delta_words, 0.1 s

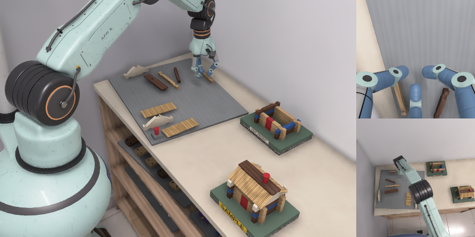R 97 739 1200, 7 100 -2, -98 8 19, 23, tips 0 -20 147, 17 10 146, -17 10 147. Base. Camera 828, 0 63 78, 100 0 0

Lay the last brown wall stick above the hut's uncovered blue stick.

R left 35 down 6 away 34 ccw 9 close 1t500500500i500500500m500500500
